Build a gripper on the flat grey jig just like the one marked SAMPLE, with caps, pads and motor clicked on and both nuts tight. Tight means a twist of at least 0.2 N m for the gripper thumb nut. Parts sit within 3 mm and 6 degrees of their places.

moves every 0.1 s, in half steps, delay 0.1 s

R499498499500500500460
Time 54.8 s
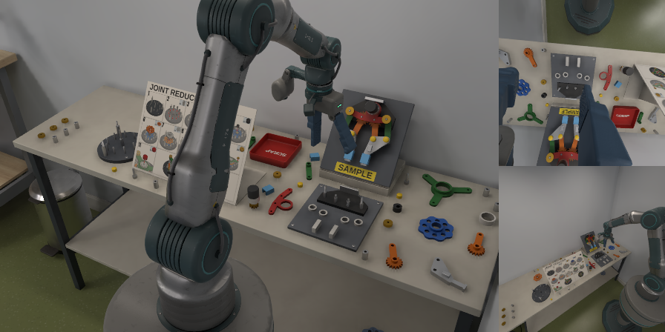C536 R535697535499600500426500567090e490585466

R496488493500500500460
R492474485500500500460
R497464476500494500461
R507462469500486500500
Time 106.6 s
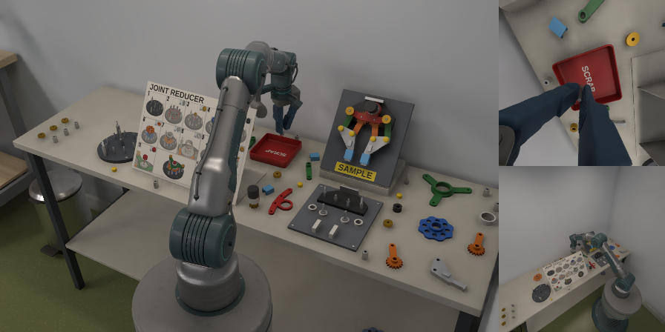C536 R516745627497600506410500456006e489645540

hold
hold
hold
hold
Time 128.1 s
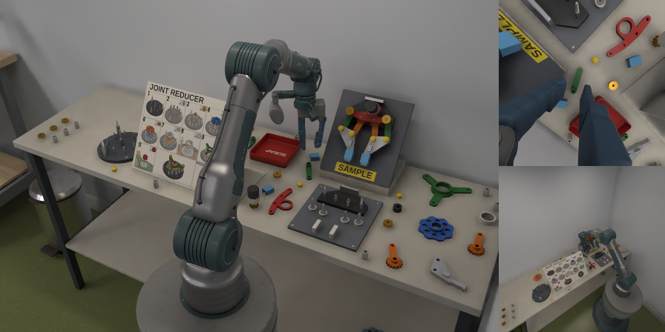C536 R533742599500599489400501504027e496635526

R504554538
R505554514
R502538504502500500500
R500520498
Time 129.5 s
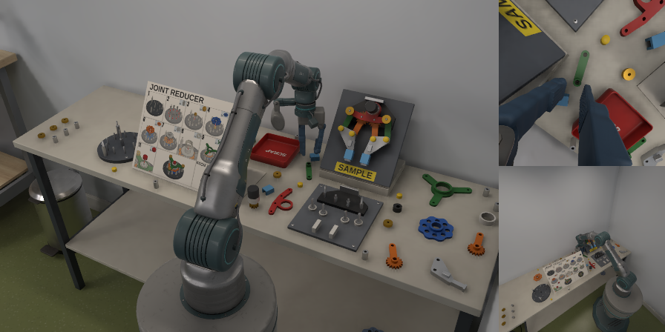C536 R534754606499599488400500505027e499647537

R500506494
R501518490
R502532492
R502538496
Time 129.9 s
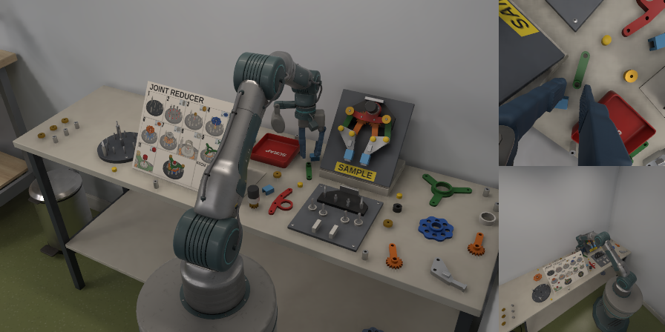C536 R534757605499599488400500505027e499647537

R500540498
R500536496
R500524496
R502514496
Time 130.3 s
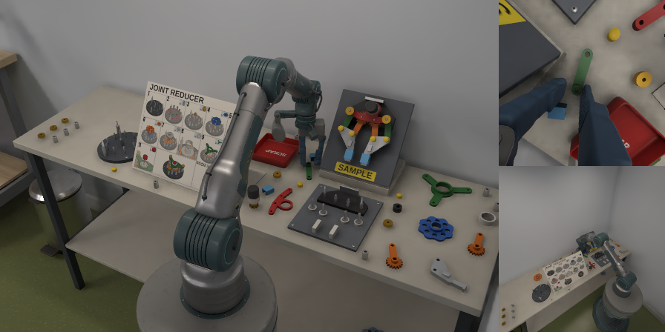C536 R534765605499599488400500506027e501650539

hold
R502500498
hold
R500498498500502500483
hold
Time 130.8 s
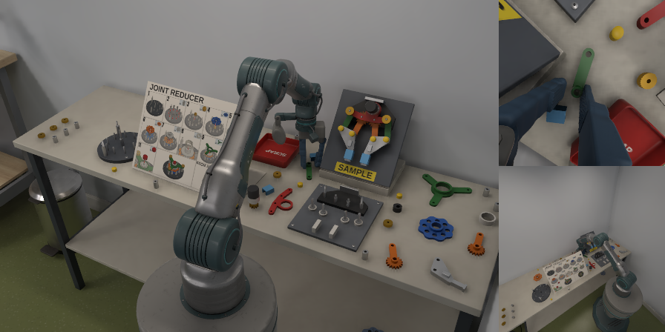C536 R535767605499599488400500506027e501651540

R500498498500500500500
hold
hold
R500496498500500500493
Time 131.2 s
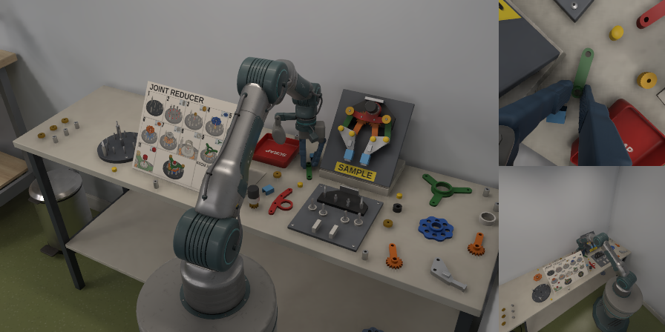C536 R535767605499599488400500506017e501652540

hold
hold
R500498496
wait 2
R500482498
R500462496
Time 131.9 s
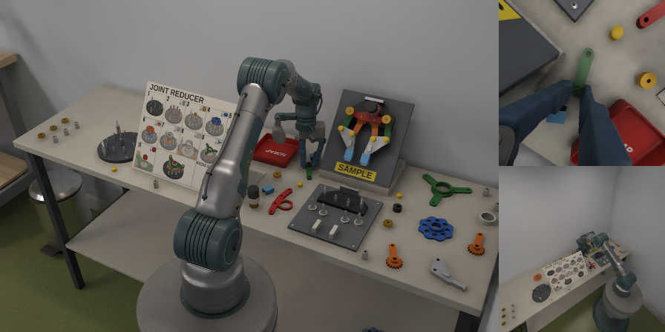C536 R535767605499599488400500506017e501652540

R500438492
R501424484
R504418468500502500500
R507424450500504500500
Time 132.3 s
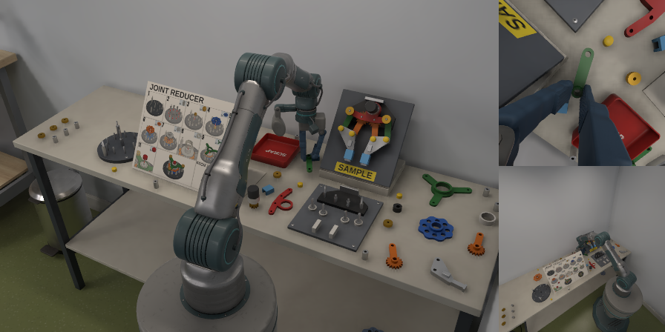C536 R535756604499599488400500506017e500646536

R511446423500506500500
R515468403498508500500
R521486386498510502500
R524494379498510502500
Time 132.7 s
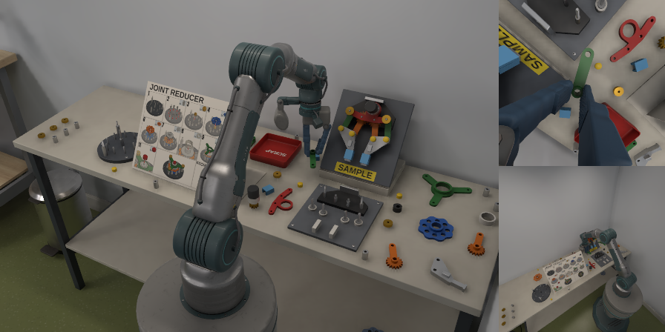C536 R537745587499599488401500511017e498632520

R534498377500510502500
R544496379500512500500
R560496390498512500500
R573498406498512500500
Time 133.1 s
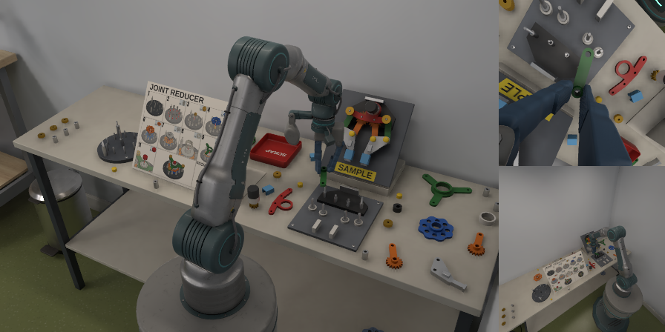C536 R544745566497599489402499518017e499626510

R584500429498512500500
R587502448498512498500
R575508463498510499500
R557514475499508498500
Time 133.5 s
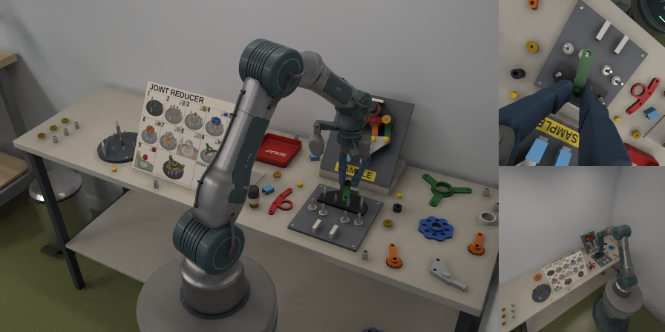C536 R562745549495599489404498527017e509627503

R531520485
R513520494
R501514498
hold
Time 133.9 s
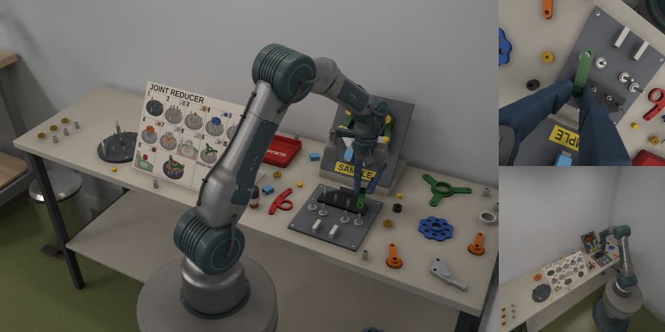C536 R568749547495599489404498529017e512629504

hold
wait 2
R498496501
R496498501
R496498501
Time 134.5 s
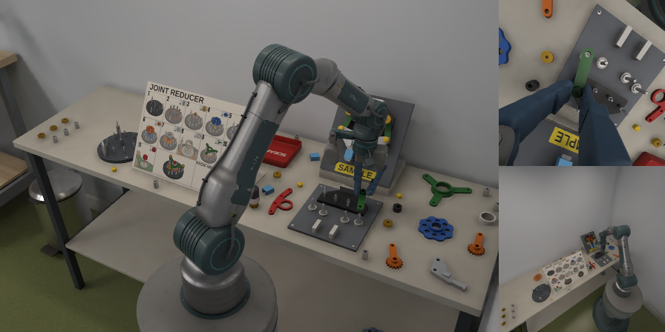C536 R568750547495599489404499529017e512629504

hold
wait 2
R498502499
R498506499499500502500
R498510499
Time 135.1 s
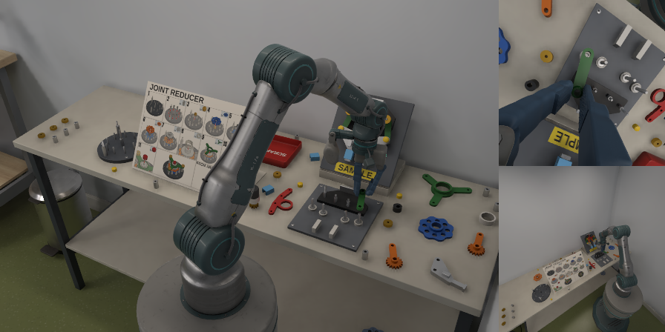C536 R568750547495599489404499529017e512630504

R499510498
R498510499
R498508499
R498510499
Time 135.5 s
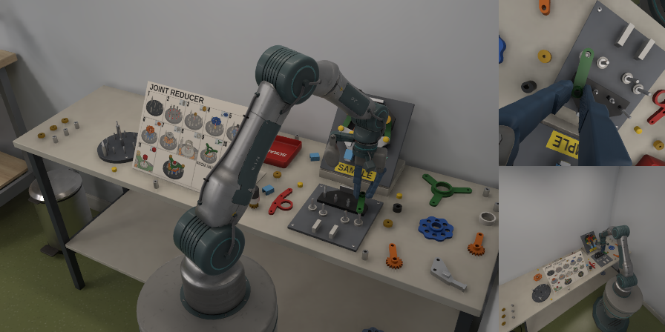C536 R568753547494599489404498529017e514631505

R498510499
R500510500
R500508500
R498508499
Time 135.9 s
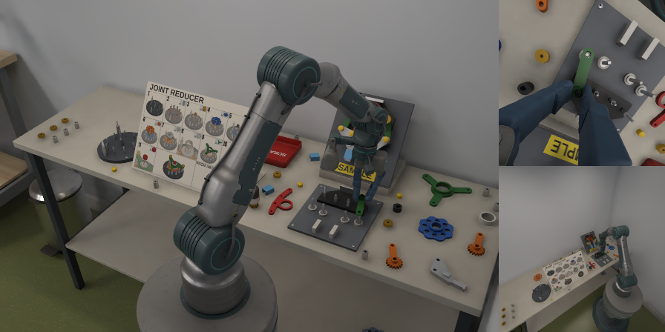C536 R568755547494599489404498529017e515632506

R498508499
R498510499
R498510501
R498510499
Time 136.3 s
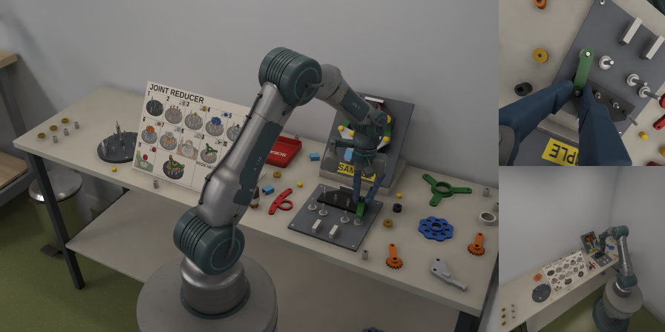C536 R568757547494599489404498529017e515633507

R498508499
R498510499
R498510501
R498510501
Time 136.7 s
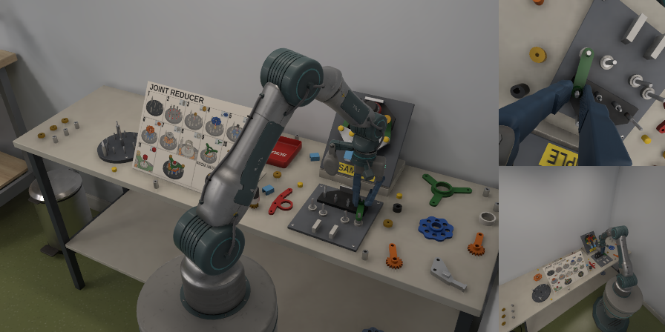C536 R568760547494599489404498529017e516634508

R498508501
R498504499
hold
hold
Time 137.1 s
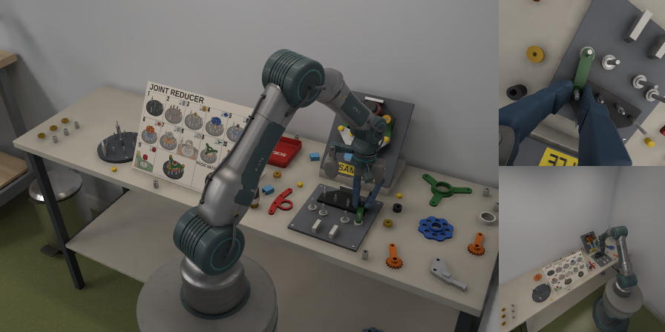C536 R568762547494599489404498530017e517634508

R498500499500500500510
R498500499500500500506
hold
hold
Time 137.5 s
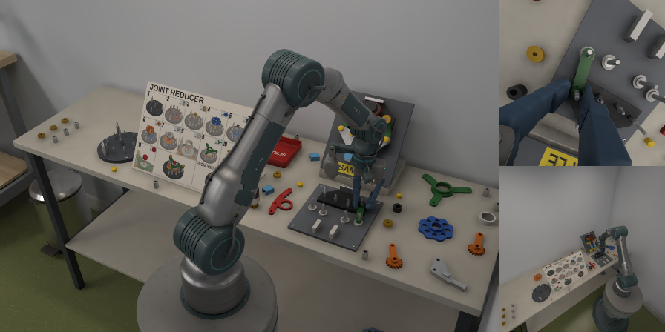C536 R568762547494599489404498530023e517634508

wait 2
R498482499
R496464501
R491444505500496500500
R484440511500488500504
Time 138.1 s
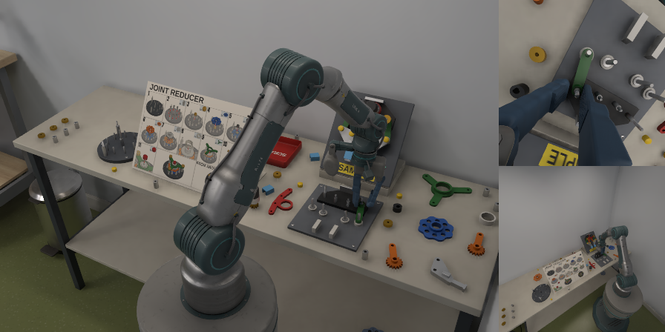C536 R568759547494599489404498530023e516633507

R469448530502470499500
R451462548502452499500
R437478561502438500500
R432490567502434500500
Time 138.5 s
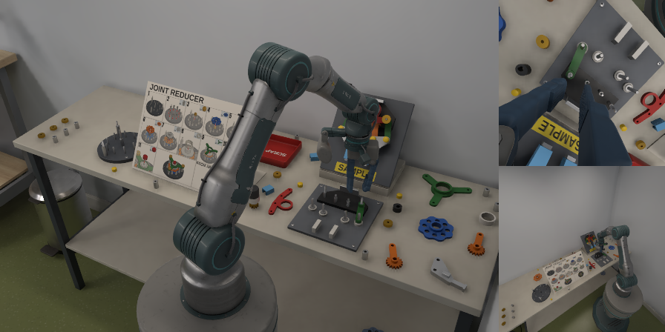C536 R562749553497599489401498510027e508629506

R430498568502432500500
R431498571504432501500
R433498571504432501500
R434496572504432502500
